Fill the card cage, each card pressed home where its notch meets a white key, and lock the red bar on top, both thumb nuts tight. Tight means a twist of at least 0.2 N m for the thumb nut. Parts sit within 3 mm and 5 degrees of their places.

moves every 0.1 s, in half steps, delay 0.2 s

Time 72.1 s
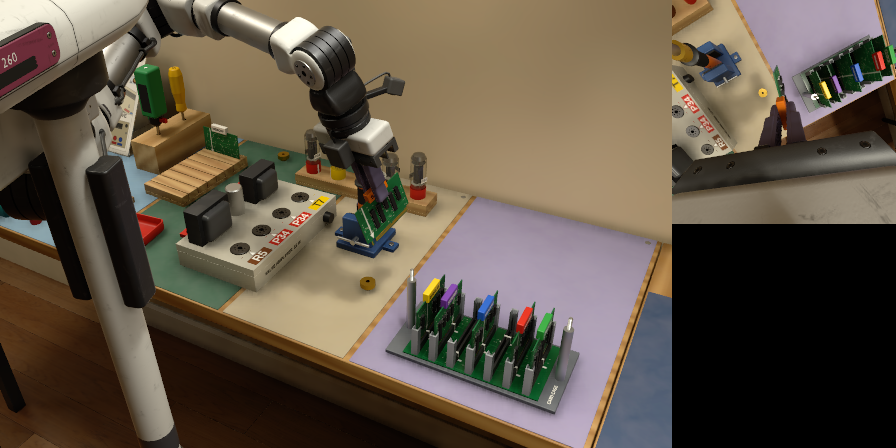C533 R512636471524597505573485433009e434576526

R595516414491480528500
R581534429495484519500
R562552447499488510500
R535564472
R514562492
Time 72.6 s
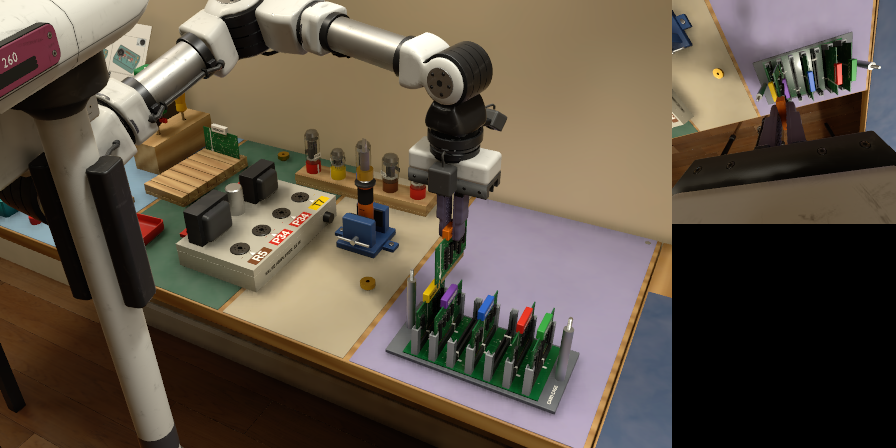C533 R534641450499600499585500448009e465581507

R501540502
R499516503
hold
R500500500
hold
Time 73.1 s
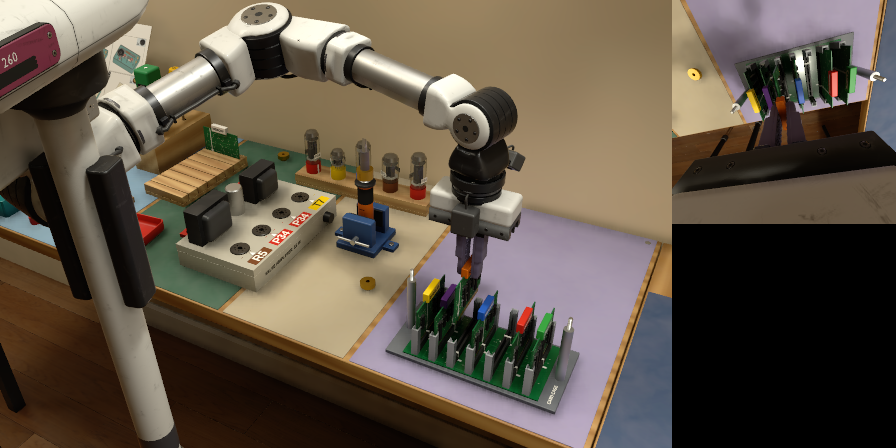C533 R537651448499600499586500449009e468585506

R500508500
R500522500
R499532498500498500500
R499534498
R500534500
R500540500
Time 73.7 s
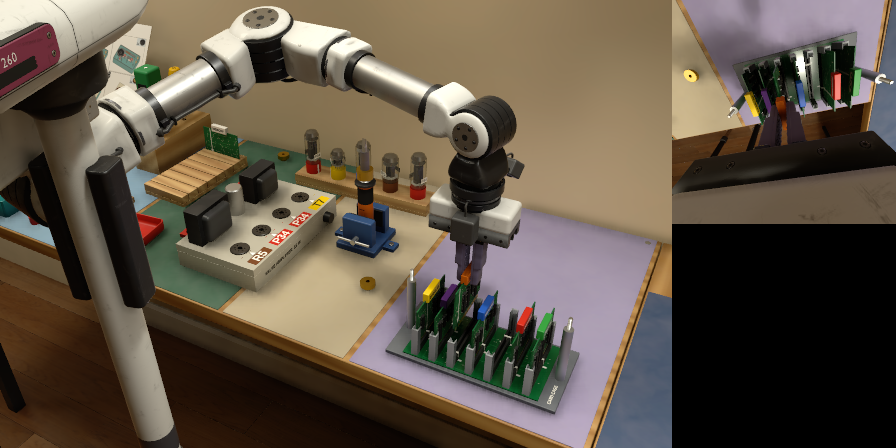C533 R537656448499600499586500450009e468587506

R500542500
R500542500
R500536500
R499534498
R500526500
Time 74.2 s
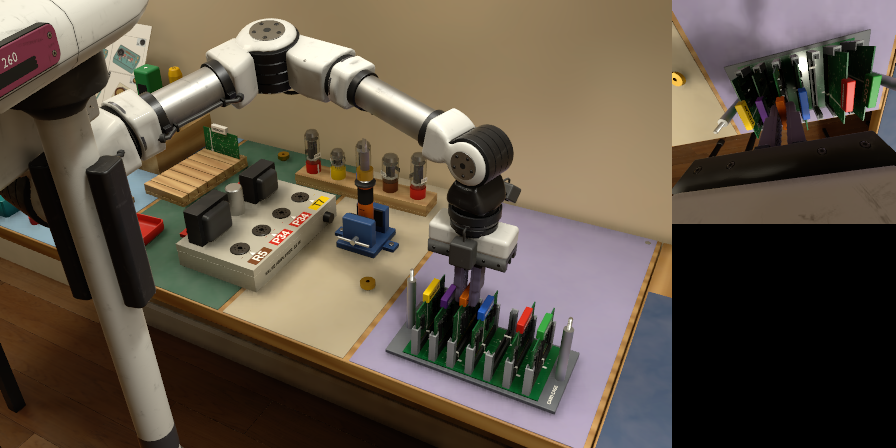C533 R537666448499600499586500450009e469592507

R500530500
R498532501
hold
R498524501
R500506500
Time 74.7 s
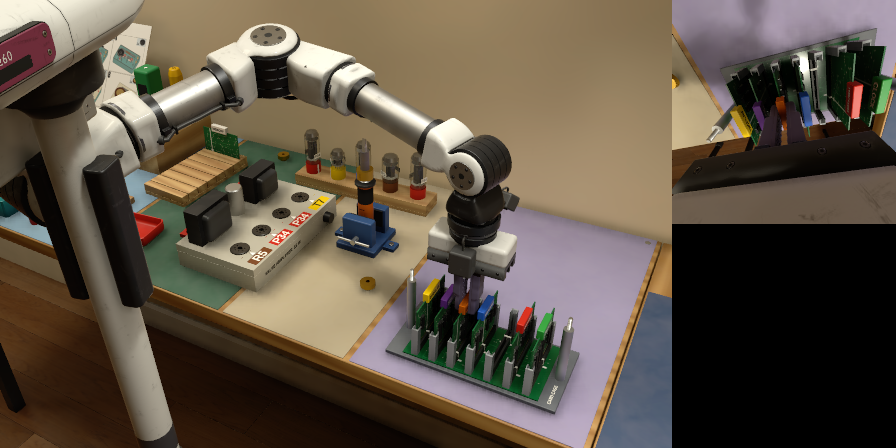C533 R537667448499600498587500450009e469593507

R500498500
R500496500
hold
hold
R500496500500500500510
R500496500500500500506
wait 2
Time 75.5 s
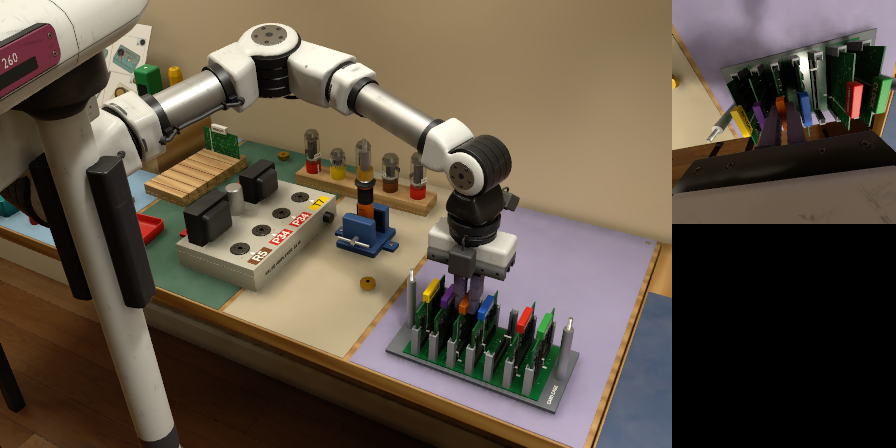C533 R537667448499600498587500450009e469592507

hold
hold
R500480500
R500444500e494480501
R485422518501504497500
